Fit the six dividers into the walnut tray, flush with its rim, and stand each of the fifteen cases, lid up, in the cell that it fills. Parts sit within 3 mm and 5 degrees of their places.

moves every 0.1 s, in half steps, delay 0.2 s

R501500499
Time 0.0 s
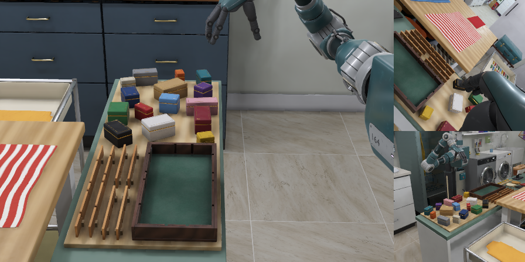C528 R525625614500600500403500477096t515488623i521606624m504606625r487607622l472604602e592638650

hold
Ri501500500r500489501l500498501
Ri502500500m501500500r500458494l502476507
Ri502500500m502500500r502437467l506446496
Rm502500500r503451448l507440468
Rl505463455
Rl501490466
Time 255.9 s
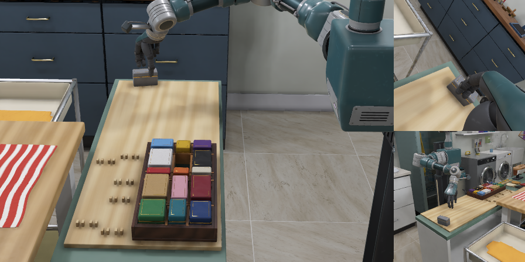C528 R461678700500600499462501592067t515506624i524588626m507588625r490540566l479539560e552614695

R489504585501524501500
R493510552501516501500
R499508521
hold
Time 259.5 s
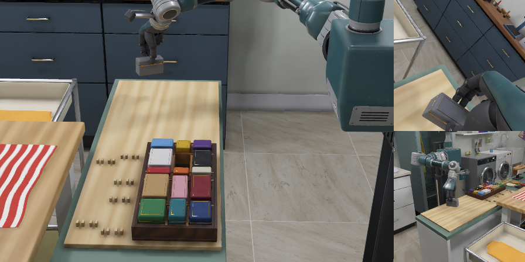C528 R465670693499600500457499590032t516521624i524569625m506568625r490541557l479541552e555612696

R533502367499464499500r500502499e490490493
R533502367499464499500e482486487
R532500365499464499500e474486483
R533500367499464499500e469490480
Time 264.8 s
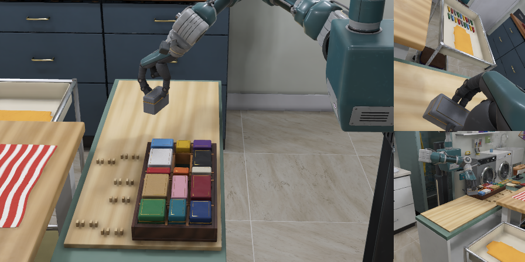C528 R473670630500600500411500546032t515520624i524567626m507568625r490541557l478541552e542606686

R540500382499470496500e454488447
R540498382499470496500e453490440
R540500385499472499500e454490435
R542504387499472499500e456492431
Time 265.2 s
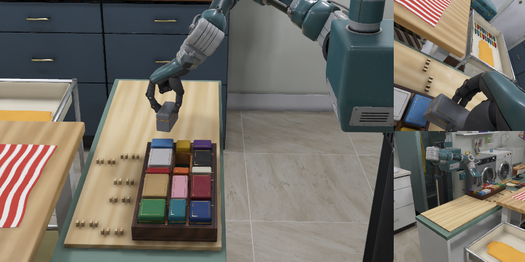C528 R482670602502600499403502523032t515520624i524567626m507568625r490542556l478541551e529602672

R533518409499476499500
R519536446500486500500
R510536479500494500500
R504518493t503515498r499501500l500501500
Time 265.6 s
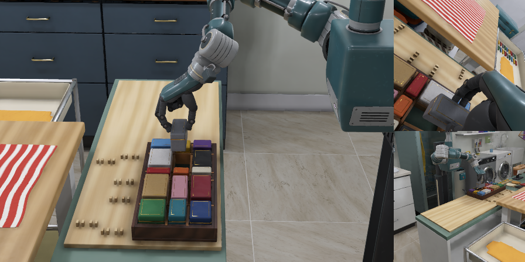C528 R489672582503600500400503506032t515520624i524567626m507568625r490542556l478541551e522601661

hold
hold
R501500499
R504510499497502500500
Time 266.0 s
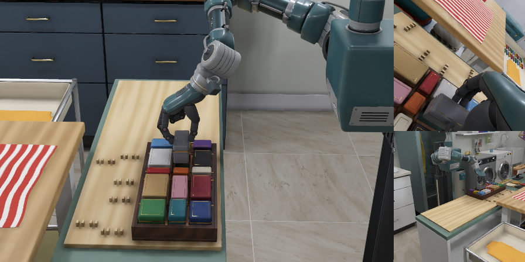C528 R490677580503600500400503503032t516520625i524567626m507567625r490543556l478542551e520604658

R506518500494504503500
R504520499
R503518500
R501516499
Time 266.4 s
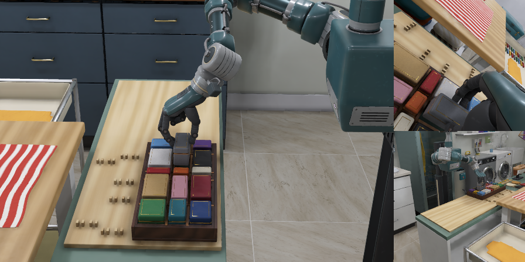C528 R490679580502600498400502505032t516520625i524567626m507567625r490543556l478542551e520606659

R503518497e497506497
R503524497
R501528499
R501522499t501515496i498491497m499495498
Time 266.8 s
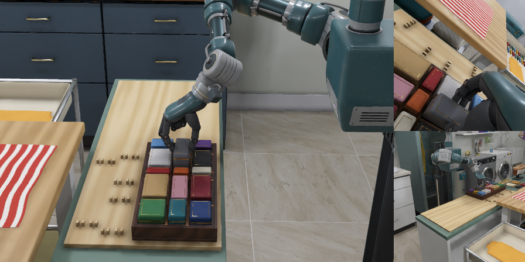C528 R490683580502600497400502505032t516520625i524567626m507567625r490543556l478542551e519608659

R501510499
R503504497
hold
hold
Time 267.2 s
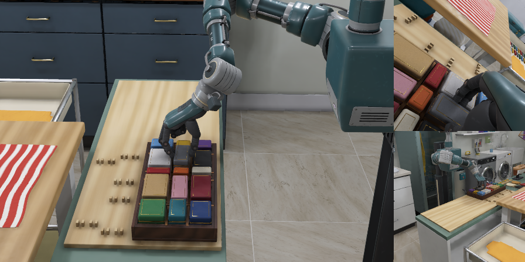C528 R490687580502600497400502505032t516520624i523567625m506567625r490543556l478542551e518611658

hold
R501500499t500508499i500495499m500497499
Rt500501500i500500501m500499500
Rt500499500i500501500m500501500
Rt500499500i500502500m500502500
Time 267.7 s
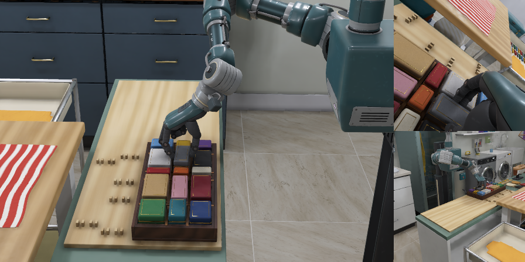C528 R490688580502600497400502505033t516519624i523567625m506567625r490543556l478542551e518611658

R501494499t500499500i500503500m500503500
R501480499t500498500i500504500m500504500
R501450499t500493500i500511500m500511500r500500503l501498502
R501422499500498500500t500488500i500515500m500515500r500499504l500499503e518452513
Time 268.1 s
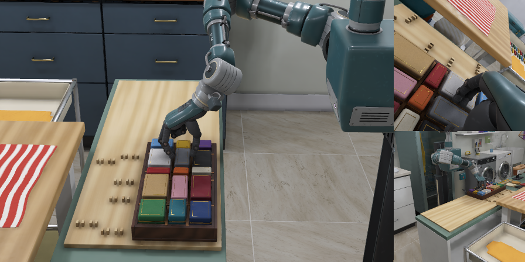C528 R490686580502600497400502505038t515517624i523571625m506570625r490543556l478542551e519610658

R497398500500492500500t500487500i500516500m500516501r500498507l501498505e528440520
R494386503500482500500t500493500m500510500e537442531
R489386509501462501500r500501503l500500502
R483396511501444501500r500500502l500500502
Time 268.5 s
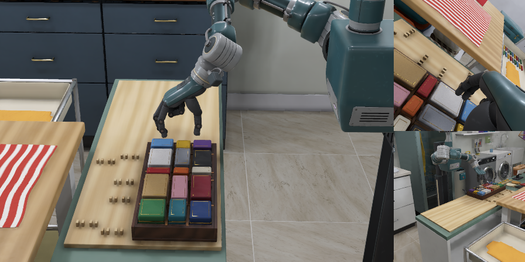C528 R489669580502600497400502501067t515505625i523587626m506587625r490541562l478540555e522602661

R479428516501432501500r500500502
R476460519500424503500r500499502
R476484521500420503500l501500501
R476494521500420503500
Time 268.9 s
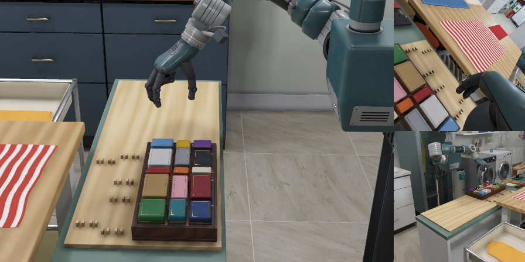C528 R486651583502600499408502460070t515504624i523589625m506589625r490541565l478540558e531597672

R478500520500420503500r500500501l500500501
R477502517499424504500e494542509
R486500511499452504500
R497498503500482503500l501499501
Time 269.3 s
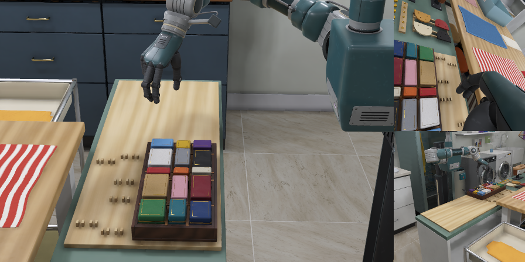C528 R481650588501600500446501416070t515504624i523589625m506589625r490540566l478540559e534606679

hold
hold
R503500497500500500500
hold
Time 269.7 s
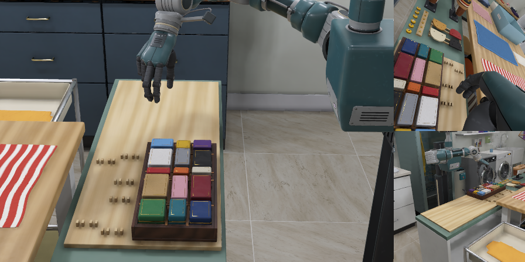C528 R479649590500600500459499409070t515504624i523589625m506589625r490540566l479539560e533609679

hold
hold
hold
hold
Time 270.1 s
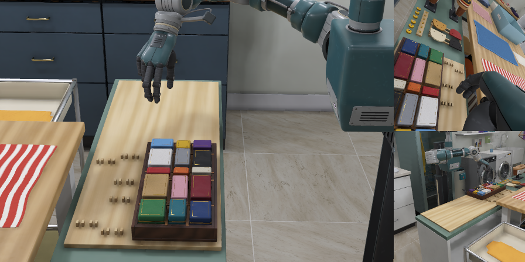C528 R479650590500600499459499409070t515504624i523589625m506589625r490540566l479539560e533609679

hold
hold
hold
hold
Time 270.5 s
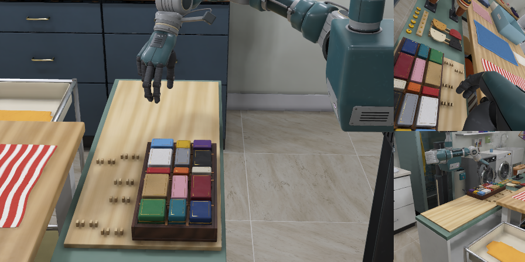C528 R479650590500600499459499409070t515504624i523589625m506589625r490540566l479539560e533609679

done
